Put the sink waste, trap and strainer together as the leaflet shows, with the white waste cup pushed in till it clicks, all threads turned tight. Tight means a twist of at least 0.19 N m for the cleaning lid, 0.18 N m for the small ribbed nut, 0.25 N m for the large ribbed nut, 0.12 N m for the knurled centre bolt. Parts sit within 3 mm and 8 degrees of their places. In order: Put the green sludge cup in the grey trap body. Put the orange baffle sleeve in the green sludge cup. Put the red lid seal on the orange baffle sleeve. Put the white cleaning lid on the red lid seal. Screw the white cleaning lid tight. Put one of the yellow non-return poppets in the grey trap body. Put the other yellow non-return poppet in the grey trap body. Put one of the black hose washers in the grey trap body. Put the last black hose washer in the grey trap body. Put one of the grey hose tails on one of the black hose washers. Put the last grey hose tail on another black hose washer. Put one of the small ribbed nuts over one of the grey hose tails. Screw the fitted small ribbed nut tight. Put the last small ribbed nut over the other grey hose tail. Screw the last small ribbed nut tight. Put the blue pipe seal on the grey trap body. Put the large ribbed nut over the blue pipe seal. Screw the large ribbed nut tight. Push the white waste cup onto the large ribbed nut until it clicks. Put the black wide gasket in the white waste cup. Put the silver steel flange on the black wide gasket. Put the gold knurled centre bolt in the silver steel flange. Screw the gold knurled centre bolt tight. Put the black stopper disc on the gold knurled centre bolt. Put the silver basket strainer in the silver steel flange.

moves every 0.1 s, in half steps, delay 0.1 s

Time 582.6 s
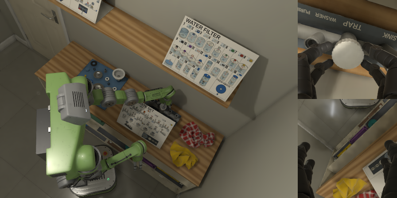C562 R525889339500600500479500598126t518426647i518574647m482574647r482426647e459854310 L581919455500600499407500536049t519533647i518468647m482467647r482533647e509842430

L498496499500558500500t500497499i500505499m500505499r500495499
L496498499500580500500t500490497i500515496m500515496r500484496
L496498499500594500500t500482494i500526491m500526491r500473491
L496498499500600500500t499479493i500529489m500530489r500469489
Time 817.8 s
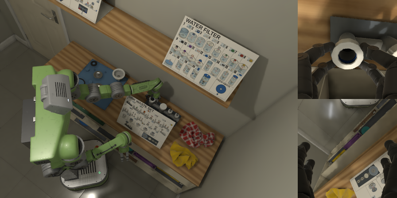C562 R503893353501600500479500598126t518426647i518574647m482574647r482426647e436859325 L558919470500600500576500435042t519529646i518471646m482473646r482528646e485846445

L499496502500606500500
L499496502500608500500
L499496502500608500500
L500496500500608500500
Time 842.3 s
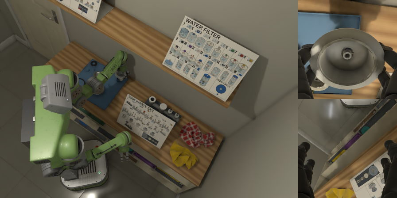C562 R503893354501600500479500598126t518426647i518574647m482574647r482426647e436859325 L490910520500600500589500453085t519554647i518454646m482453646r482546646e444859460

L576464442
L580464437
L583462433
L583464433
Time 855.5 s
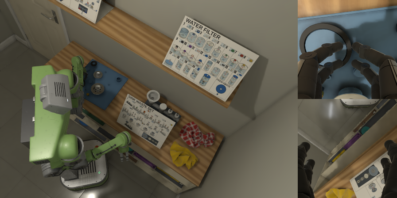C562 R502894353501600500479500598126t518426647i518574647m482574647r482426647e437859325 L405934519500600500560500580012t519514647i518486647m482485646r482515647e414878442

L501512498t500495500i500505500m500504500r500494500
L498506499t500495500i500505500m500504500r500494500
Lt500495500i500505500m500504500r500494500
Lt500495500i500505501m500504501r500494500
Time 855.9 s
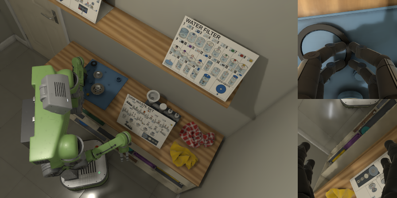C562 R502894353501600500479500598126t518426647i518574647m482574647r482426647e437859325 L405936519500600500560500580001t519508647i518491646m482489646r482508647e414879442

Li500505500m500504500
Li500500499m500505500r500499499
Lt500497499i500505498m500504498r500494497
Lt500494497i500510496m500509496r500489495
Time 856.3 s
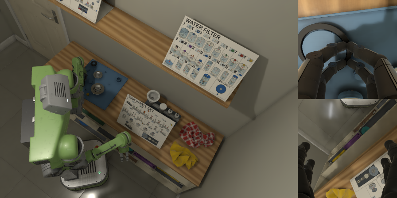C562 R502894353501600500479500598126t518426647i518574647m482574647r482426647e437860325 L404936518500600500560500580000t519506647i518491647m482491647r482508648e414879442

Lt500493496i500511495m500510495r500487494
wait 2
L501494498
L502484499
L507466498502498501500
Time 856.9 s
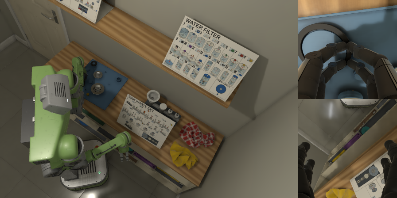C562 R502894353501600500479500598126t518426647i518574647m482574647r482426647e437860325 L405935518500600500560500580000t519505646i518492647m482491647r482507647e414878442

L516452494500496500500
L541452486500494500500
L567456481500490500500
L587460476500488500500
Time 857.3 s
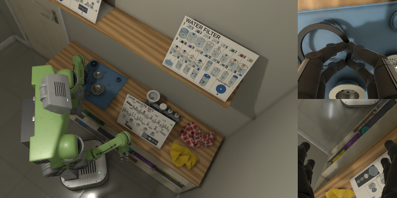C562 R502894353501600500479500598126t518426647i518574647m482574647r482426647e437859325 L411926517500600500557500582000t519505646i518492647m482491647r482507647e416876440

R501500498 L598462475498486499500
L602464474498486499500
L602464474498484499500
L603466472499484498500
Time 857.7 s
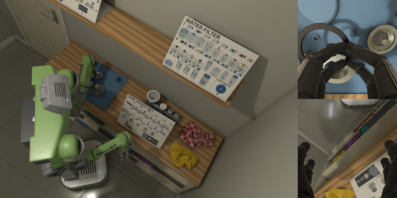C562 R503894353501600500479500598126t518426647i518574647m482574647r482426647e437859325 L432918512499600500549500587000t519505646i518492647m482491647r482507647e420874438

L603466472499484498500
L603466472501484498500e523480506
L603466472501482498500
L603466472499482498500
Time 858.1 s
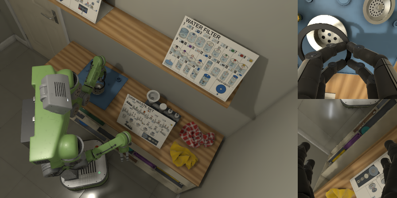C562 R503894353501600500479500598126t518426647i518574647m482574647r482426647e437859325 L451912507499600500539500592000t519505646i518492647m482491647r482507647e423872439

L602468474499484498500
L602468474500484500500
L603468472500484500500
L603468472499484498500
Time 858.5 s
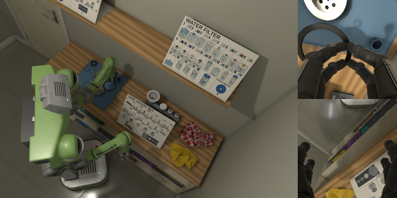C562 R503894353501600500479500598126t518426647i518574647m482574647r482426647e437859325 L476904501499600500526500597000t519505646i518492647m482491647r482507647e434867444

L603470472499484498500
L603470472501484498500
L603472472501484498500
L603472472501484498500
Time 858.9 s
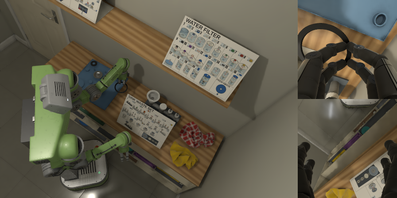C562 R503894353501600500479500598126t518426647i518574647m482574647r482426647e436859325 L496899496499600500516500599000t519505646i518492647m482491647r482507647e444863447

L602474474501484498500
L604476475501484496500
L605482473501484496500
L605488471501484498500
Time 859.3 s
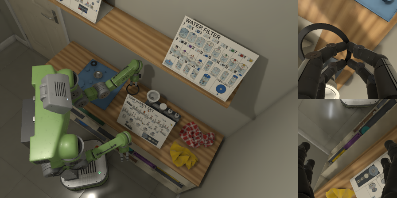C562 R503894353501600500479500598126t518426647i518574647m482574647r482426647e436859325 L519894490499600500503500600000t519505646i518492647m482491647r482507647e460859450

L603496472501484498500
L599498473501486496500
L592500475501486496500
L576500481501488496500
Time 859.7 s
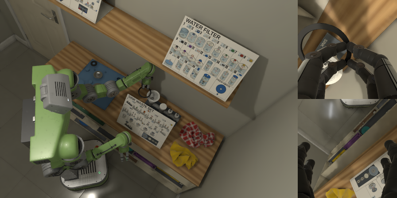C562 R503894353501600500479500598126t518426647i518574647m482574647r482426647e436859325 L544893484498600500491500600000t519505646i518492647m482491647r482507647e480851451

L558502485501490496500
L536504489501492496500
L520508495501494496500
hold
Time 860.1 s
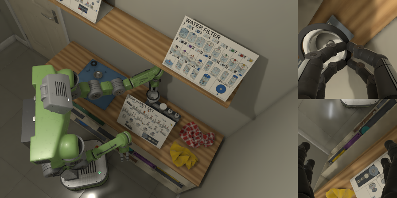C562 R503894353501600500479500598126t518426647i518574647m482574647r482426647e436859325 L555894481498600500484500599000t519505646i518492647m482491647r482507647e486845451

hold
hold
hold
hold
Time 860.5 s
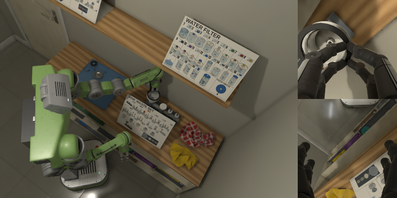C562 R503894353501600500479500598126t518426647i518574647m482574647r482426647e436859325 L556895481500600500483500599000t519505646i518492647m482491647r482507647e486845451

hold
hold
L496496499
hold
L496498499
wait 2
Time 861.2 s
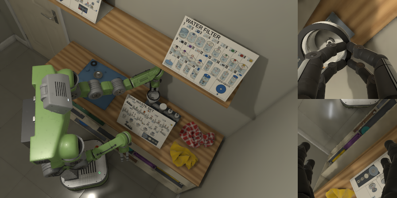C562 R503894353501600500479500598126t518426647i518574647m482574647r482426647e436859325 L556895481500600500483500599000t519505646i518492647m482491647r482507647e486845451

L496502499
L496508499
L496514499
L499516498
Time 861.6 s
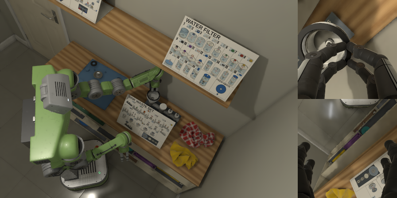C562 R503894353501600500479500598126t518426647i518574647m482574647r482426647e436859325 L556896481500600500483500599000t519505646i518492647m482491647r482507647e486846451

L499514498
L496508499
L496502499
hold
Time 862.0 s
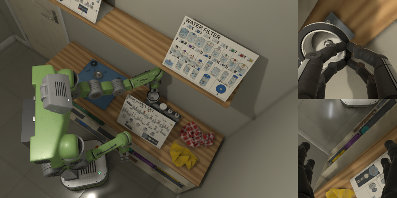C562 R503894353501600500479500598126t518426647i518574647m482574647r482426647e436859325 L556899481500600500483500599000t519505646i518492647m482491647r482507647e485846451

hold
L498498499500498500500t500495497i500509496m500508496r500490495
Lt500502499i500502498m500502498r500498497
Lt500510500i500493500m500494500r500507499
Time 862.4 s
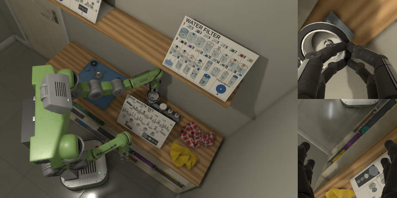C562 R503894353501600500479500598126t518426647i518574647m482574647r482426647e436859325 L556899481500600500482500598000t519505646i518492647m482490647r482507647e485846451

L496496499500502500500t500512500i500490500m500492500r500511499
L496492499t500510501i500489501m500491501r500511501
L497484497i500494500m500495500
L499476498i500498500m500498500r500503500
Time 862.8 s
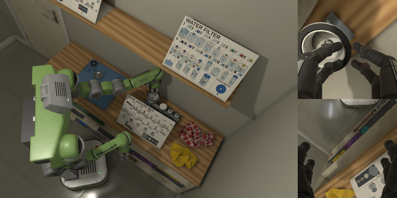C562 R503894353501600500479500598126t518426647i518574647m482574647r482426647e436859325 L556898481500600500483500599019t519517647i518482647m482482647r482518647e485846451

L499472498
L496480499
hold
hold
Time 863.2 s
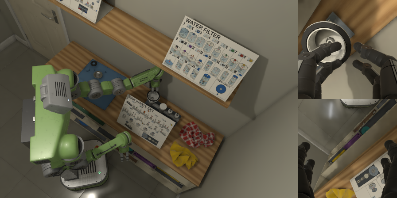C562 R503894353501600500479500598126t518426647i518574647m482574647r482426647e436859325 L556894481500600500483500599020t519518647i518482646m482482647r482518646e486845451

hold
L484498500t500506500i500495500m500494500r500505500
L466496501t500512500i500489500m500489500r500511500
L447496504t500516500i500484500m500484500r500516500
L431492508t500517500i500482500m500482500r500518500
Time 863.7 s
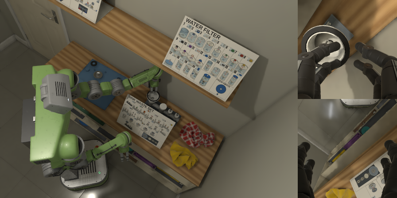C562 R503894353500600500479500598126t518426647i518574647m482574647r482426647e436859325 L552894482500600500483500599034t519526647i518475647m482475647r482525646e482851451

L412494511t500518500i500481500m500481500r500519500
L397494513t500518500i500481500m500481500r500519500
L391500514t500518500i500481500m500481500r500519500
L391508514t500518500i500481500m500481500r500519500
